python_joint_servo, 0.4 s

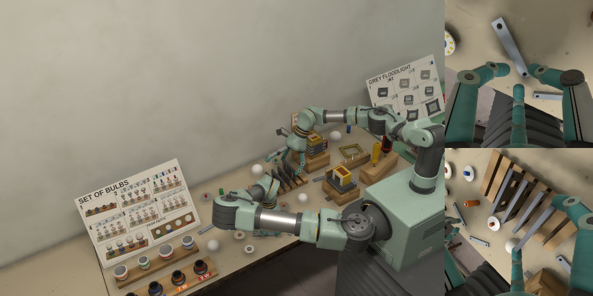R joints 89 5 -99 50 -81 73 -73, 631 70 113, 0 50 -87, 0 -87 -50, 138, tips 0 -112 126, 53 26 148, -53 26 148. L joints 100 53 -124 119 -119 76 18, 414 283 35, 0 0 -100, 90 -43 0, 29, tips 0 22 146, 19 -11 146, -19 -11 146. Torso joints 347. Base. Camera -520 795 1344, 72 -28 -63, -44 -89 -12
right.servo_j([1.549, 0.095, -1.735, 0.877, -1.422, 1.266, -1.276])
right.gripper.move(0.138)
right.move_thumb(0.000, -0.112, 0.126)
right.move_index(0.053, 0.026, 0.148)
right.move_middle(-0.053, 0.026, 0.148)
left.servo_j([1.754, 0.932, -2.167, 2.072, -2.069, 1.325, 0.314])
left.gripper.move(0.029)
left.move_thumb(0.000, 0.022, 0.146)
left.move_index(0.019, -0.011, 0.146)
left.move_middle(-0.019, -0.011, 0.146)
torso.move(0.347)
base.move(0.000, 0.000, 0.000)

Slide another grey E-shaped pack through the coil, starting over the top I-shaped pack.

right.servo_j([1.741, 0.384, -1.720, 1.397, -1.448, 1.272, -1.011])
right.gripper.move(0.122)
right.move_thumb(0.000, -0.112, 0.127)
right.move_index(0.032, 0.020, 0.148)
right.move_middle(-0.032, 0.020, 0.148)
left.servo_j([1.754, 0.931, -2.166, 2.074, -2.070, 1.326, 0.317])
left.move_thumb(0.000, 0.023, 0.146)
left.move_index(0.020, -0.012, 0.146)
left.move_middle(-0.020, -0.012, 0.146)
